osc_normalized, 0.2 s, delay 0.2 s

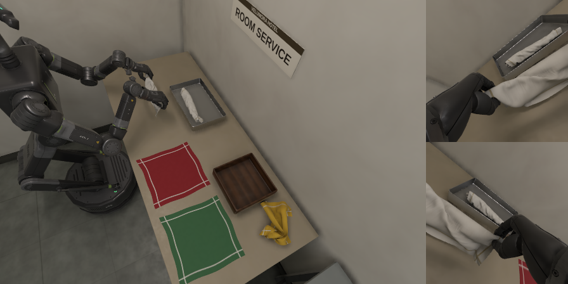R 543 -115 929, 11 0 -99, 99 0 11, 0, tips 16 44 122, 21 60 125, 4 59 124, -13 54 122, -27 56 109. L 537 116 926, 11 0 -99, -99 0 -11, 0, tips 16 -49 120, 20 -60 126, 3 -57 124, -13 -52 122, -28 -54 110. Base. Camera 354 -1014 1875, 31 47 -82, 89 -45 8

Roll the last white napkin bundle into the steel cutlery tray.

[0.165, 0.002, 0.018, 0.000, -0.041, 0.001, 1.00, 0.000, 0.000, 0.000, 0.000, 0.000, 0.000, 0.000, 0.000, 0.000, 0.000, 0.000, 0.000, 0.000, 0.000, 0.000, 0.170, -0.003, 0.025, 0.001, -0.038, 0.001, 1.00, 0.000, 0.000, 0.000, 0.000, 0.000, 0.000, 0.000, 0.000, 0.000, 0.000, 0.000, 0.000, 0.000, 0.000, 0.000, 0.000, 0.000, 0.000]
